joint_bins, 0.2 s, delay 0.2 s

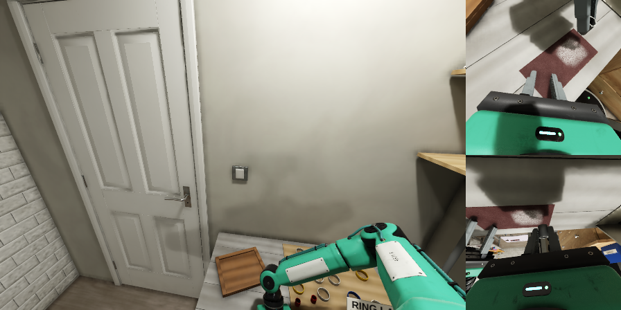R joints 59 56 -106 102 99 -68 61, 328 -283 815, -55 22 -80, -37 -93 0, 20. L joints 58 11 -118 92 23 -22 38, 381 -155 776, 7 -69 -72, -99 -10 0, 30. Torso joints 771. Base. Camera 137 -40 1602, 85 -38 -35, -41 -91 0

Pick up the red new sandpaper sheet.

128 133 124 146 88 141 148 0 128 128 128 128 128 128 128 69 128 128 128 128
